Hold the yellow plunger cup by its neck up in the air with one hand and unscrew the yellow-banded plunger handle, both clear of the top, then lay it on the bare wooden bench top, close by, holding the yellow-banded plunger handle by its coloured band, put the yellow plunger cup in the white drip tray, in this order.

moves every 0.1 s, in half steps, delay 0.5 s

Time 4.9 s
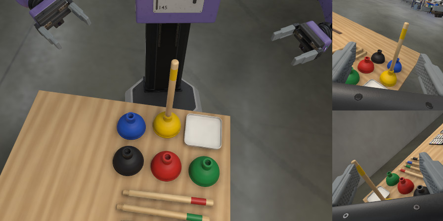C556 R446644406572507431432525431094e389688510 L595653412410507458457496590094e654661518

hold
R502500501503500499500 L496506500
R504500502506500496497 L487514499501496498500
R507500503514500493500 L470532494502492496500
R514502504522500488500 L452550491504486495496
R517502505531500483500 L434568487505482493500
R519502506536500481496 L420582488505480493500
R521502507540500478500 L411590489506478492500
R523502507540500478497 L408592492506476492497
R523502507542502478500 L407594494506476490500
R523502507542502478500 L408594496506476490500
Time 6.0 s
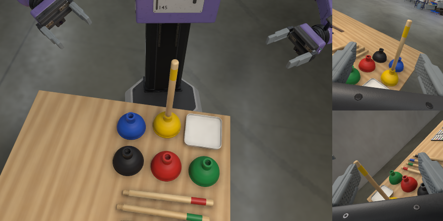C556 R447644406572509431433532433091e389687510 L590657411411509455454496589090e654662518

R523502507542504478500 L408594498506476490500
R524502506542504478495 L407596500506476490496
R524502506541506480500 L406596502506476490500
R523502507543506481500 L406596506506476490500
R523502507543508481500 L405592510506476492500
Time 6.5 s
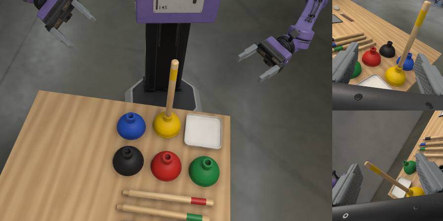C556 R451644408574516435440559446084e388683508 L573675409420515442441495580087e654661516

R523502507543508481496 L405588514505476493497e454518383
R523502507541508480500 L405586514505476493500e435516371
R523502507543510481500 L404588516506476492500e423520368
R523502507540510482500 L408584518506478492500e410528373
R521502507537510485497 L413580520506478492500
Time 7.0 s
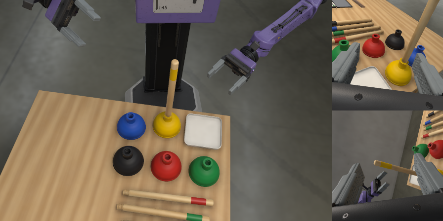C556 R456645409575525438449581470079e387679506 L553695408433524430428497569083e651661501

R517500507531508487500 L430564518504482495500
R513500505524506490500 L448546515503488497497
L470528509503492497497
L485512505
hold
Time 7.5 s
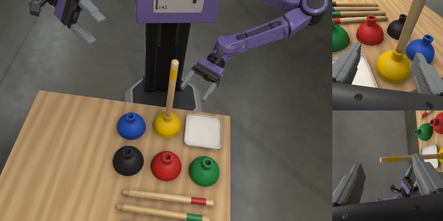C556 R461645410575533442460592500075e387675503 L534713411447531421417499556080e638665475

R502500501 L497502501500500500500
L500500500
hold
hold
hold
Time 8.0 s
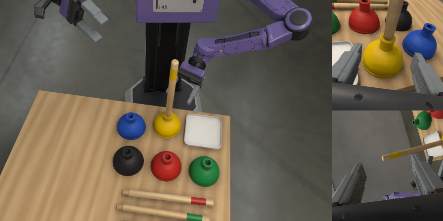C556 R463646411575537445467593516072e387672502 L524722413455534417412500548077e625670462

R502500501505502498500 L496502494
R506500502510504496497 L492506484500500500496
R509500504520506493500 L483512467
R516502504528510490496 L476518453500500500494
R519502506535512489500 L470522442
R521502507538516486500 L469522439500500500492
R521500507538516486500 L468522441
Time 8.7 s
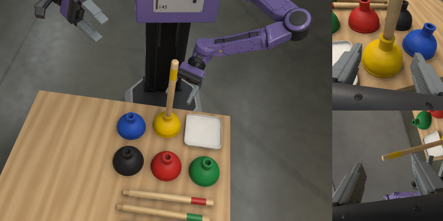C556 R463646411575537445467593517072e387672502 L523723413455534417412500548077e625670462

R519500506537514485500 L470522446500500500497
R517500507529510488500 L475518457
R511502505521508491497 L483514467
L491508481
hold
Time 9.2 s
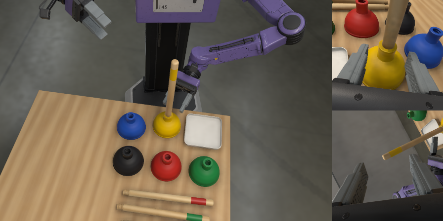C556 R466646412574543447475589538066e387669499 L518726403455534417412500548059e619672458

R502498501502500501500
L500498500500500500460
L500500500500500500460
R500500500 L500500500500500500460
L500500500500500500468
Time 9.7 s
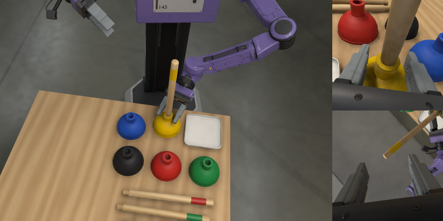C556 R469646413573547450486582556063e387666497 L514730395455534417412500547056e612675455

hold
hold
hold
hold
R502500501503502499500 L500486500
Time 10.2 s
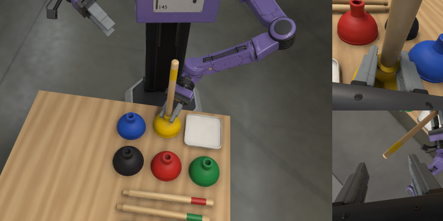C556 R470646413573547451486581557063e387665497 L513730394455534417412500548031e612675455

R506500502508504497497 L500470500
R511498505517510496500 L500438500
R516496509524516495497 L502410501
R521496511531520493500 L506388500496500494500
R523496512535522493496 L512384496493500486500
R525498513538524492500 L523412492487500475500
R525496513539524490497 L531448489482500466500
R525496513539524490500 L538476488477500462500
R526496511539524490497 L540488487476500459500
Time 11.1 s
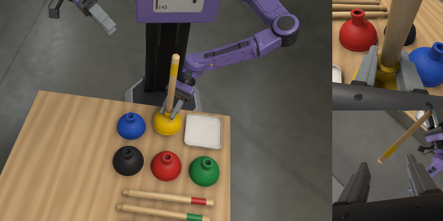C556 R471646414572550451490577564057e387664496 L513722394455534417412500548031e614670455

R525496513538524492500 L542492487477500458500
R527496513538524492497 L541492489478500458500
R527498513538524492500 L540492488478500458500
R526500511539524490500 L540492488478500458500
R524506506536522491500 L538492488478498460500
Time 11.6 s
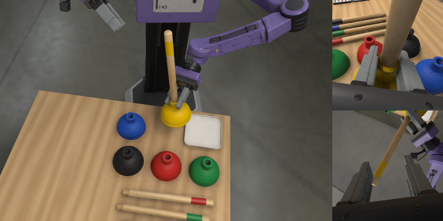C556 R476645416567558454507557582050e389657492 L518706393461534414414520547031e615655457

R522512500534520492500 L535492489481498464500
R516514498526516494500 L527494492484498472500
R512512498519510495500 L519494495489500480500
R507508499 L510496498
hold
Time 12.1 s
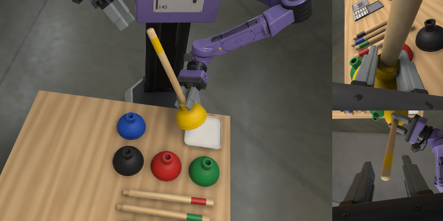C556 R481645419563567460525531592044e391650488 L527704390471529409426553541031e614647458

hold
hold
R511512494503506497497 L500500500
R524526489508510497500
R539544479510512496500e510500476
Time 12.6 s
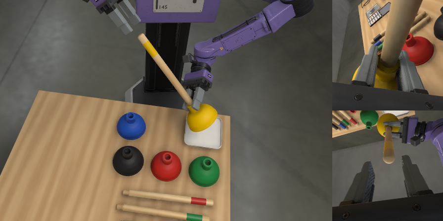C556 R485647419562571466536513593044e393647485 L532703389476524406438571534031e612643459

R549556475511512494496e514498471
R554562470512514492500
R554562470512514492500
R548556473511514494500
R542546478509514493500
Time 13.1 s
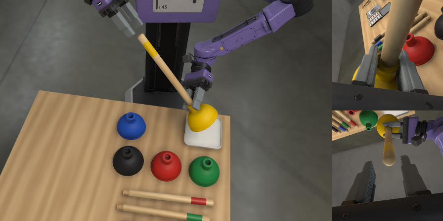C556 R487650417562571466539509592041e393646484 L532703388476524406438571534031e612643459

R527530487
R513514495503506497500
hold
R500500500500500500463
hold
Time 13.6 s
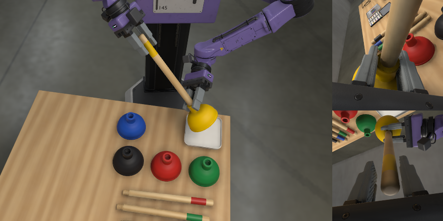C556 R498662411562571467548499588037e397645477 L532703388476524406438571534031e612643459

hold
hold
hold
hold
R500498500472470516500
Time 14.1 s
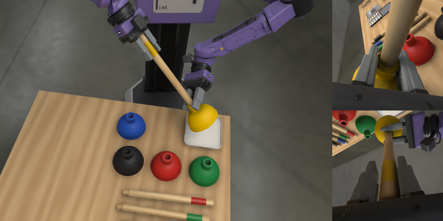C556 R500665410562571466551496586022e399644475 L532703388476524406438571534031e612643459

R500498500442436530500
R500498500419410544500
R497498501413402548500
R499498502411400547500
R499498502411400547500
R499498502411400547500
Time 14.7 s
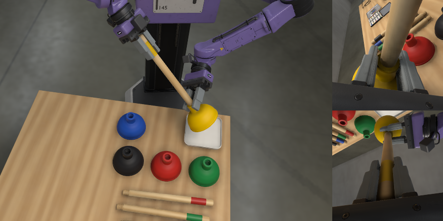C556 R500665410562571467548499588021e399644475 L532703388477524406438571533031e612643459

R497498501410402549500
R497498501411402547500
R497498501412400550500
R498498499412400550500
R497498501410400549500
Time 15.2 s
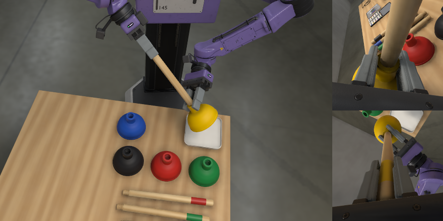C556 R500665410562571467484553583021e398645475 L532703388476524406438571534031e612643459

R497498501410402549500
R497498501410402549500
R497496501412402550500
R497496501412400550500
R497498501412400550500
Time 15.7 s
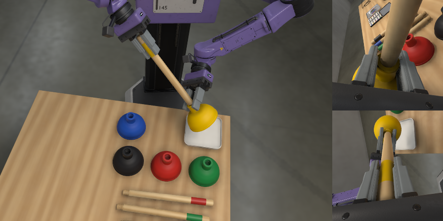C556 R500665411562571467426567504021e398645475 L532703388476524406438571534031e612643459

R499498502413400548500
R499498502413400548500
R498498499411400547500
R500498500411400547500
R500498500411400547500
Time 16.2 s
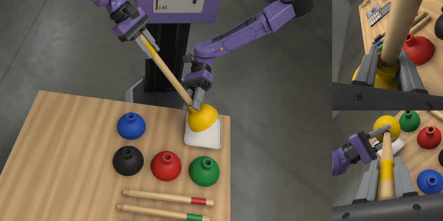C556 R500664411562571466445508417023e398646475 L532703388476524406438571534031e612643459

R499498502413400548500
R497498501413400548500
R497498501413400548500
R497498501412400550500
R497498501410400549500
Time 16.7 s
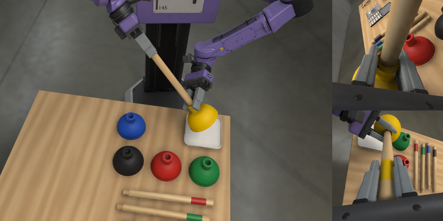C556 R499664411562571467512449415021e398647475 L532703388476524406438571534031e612643459

R499498502415406547500
R499498502440432534500
R500498500468464519500
hold
hold
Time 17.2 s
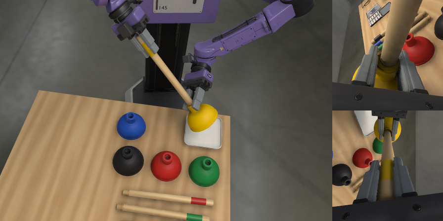C556 R499664411562571467572432490021e398647474 L532703388476524406438571534031e612643459

hold
R497500501499500502500
hold
hold
hold
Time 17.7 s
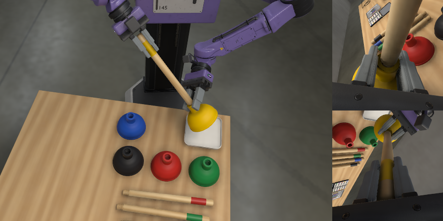C556 R499663411563570467573461556021e398647474 L532703388476524406438570534031e612643459

R500500500499502502513
R503502499504506500500
R503502499528534486500
R502502501556564469500
R502500501576588458500
R500500500587598454500
R500500500589600453500
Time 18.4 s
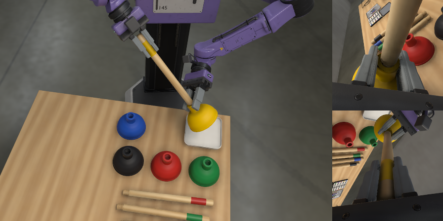C556 R499664411563570467573461556023e398648474 L532703388476524406438571534031e612643459

R500500500590602451500
R500500500588602450500
R499500502588602450500
R501500503587602452500
R501500503587600452500
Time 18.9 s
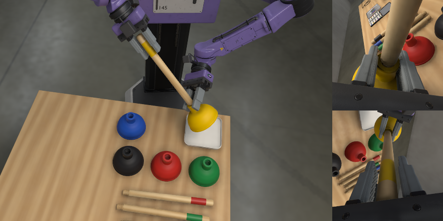C556 R499664411562571466576435502034e398647474 L532703388476524406438571534031e612643459

R502500501588600450500
R500500500588602450500e499506497
R500500500590602451500
R500500500590602451500
R500498500588602450500
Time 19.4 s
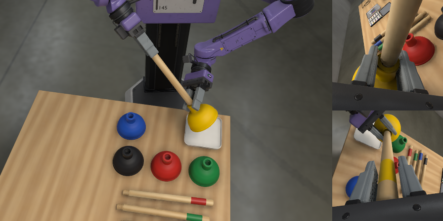C556 R499664411562571466520444420034e398646475 L532703388476524406438571534031e612643459

R500500500587602452500
R500500500587602452500
R500500500589602453500
R500500500590602451500
R500500500588600450500
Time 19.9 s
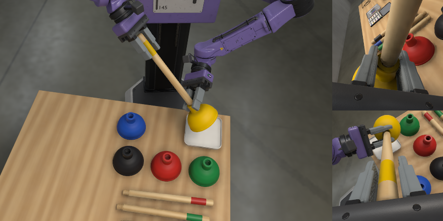C556 R500664411562571466445509417034e398646474 L532703388476524406438571534031e612643459

R502500501588600450500
R501498503588602450500
R501498503590602451500
R499500502589602453500
R500500500589600453500
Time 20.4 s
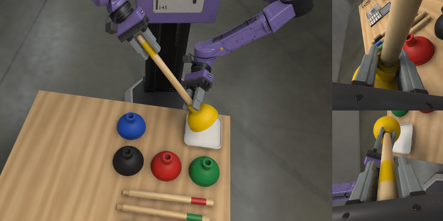C556 R499664411562571466424565496034e398646475 L532703388476524406438571534031e612643459

R500500500590600451500
R500500500588602450500
R500500500585596453500
R502500501560568466500
R502500501533536483500
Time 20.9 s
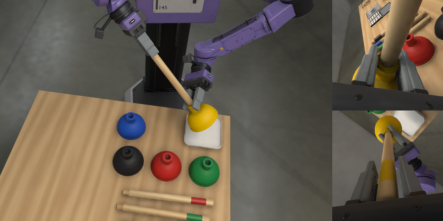C556 R500664411562571466478557579034e398645475 L532703388476524406438571534031e612643459

R502500501511514494500
R500500500503504499466
hold
hold
hold
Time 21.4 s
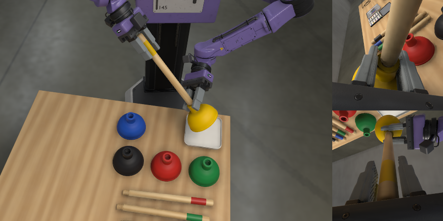C556 R500664411562571466550498587034e398644476 L532703388476524406438571534031e612643459

R500498500494496504500
R499498502472468516500
R499498502443436532500
R497498501421412543500
R497498501413404546500
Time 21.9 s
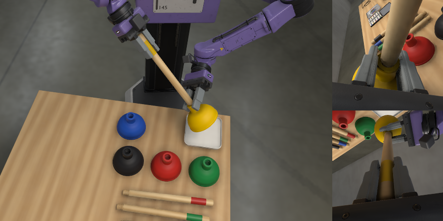C556 R500664411562571467554491584021e398644476 L532703388476524406438571534031e612643459

R497498501411402547500
R497498501410400549500
R497496501410400549500
R497496501410400549500
R497496501410400549500
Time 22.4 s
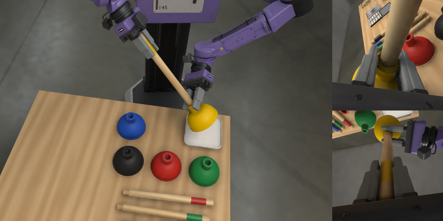C556 R500664411562571467527520594021e398644475 L532703388476524406438571534031e612643459

R497498501410400549500
R497498501410400549500
R497498501410400549500
R497496501410400549500
R497496501410400549500
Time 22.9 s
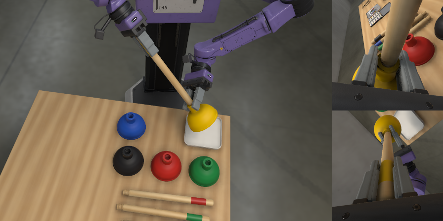C556 R500664411563571467451569554021e398645475 L532703388476524406438571534031e612643459

R497496501410398549500
R497496501410398549500
R496496500410398549500
R496496500410400549500
R496496500410400549500
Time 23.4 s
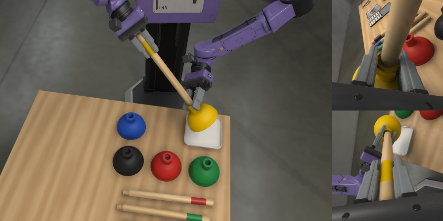C556 R499664411563571467422555470021e398646475 L532703388476524406438571534031e612643459

R497496501410400549500
R497496501410400549500
R497496501410400549500
R497496503410400549500
R495496502410400549500
